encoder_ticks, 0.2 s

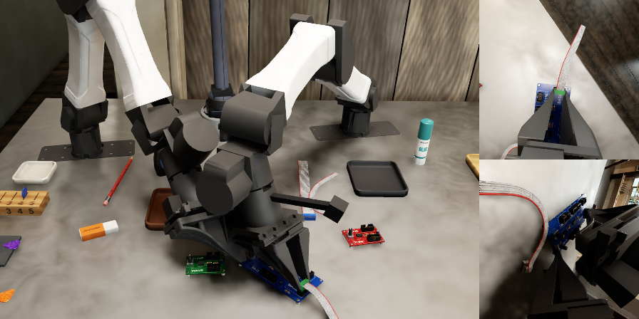R joints 33 19 131 -22 103 88, 456 -32 16, 76 24 -60, 50 37 78, 0. L joints 39 58 46 71 111 -109, 533 42 28, 30 23 -93, 54 -84 -4, 16. Camera 1047 -132 550, -85 14 -52, 16 99 0
2428,2270,3533,1800,3217,3049,0,2497,2708,2572,2854,3316,808,16

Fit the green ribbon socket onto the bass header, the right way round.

2428,2270,3533,1801,3217,3049,0,2497,2734,2522,2889,3312,838,6
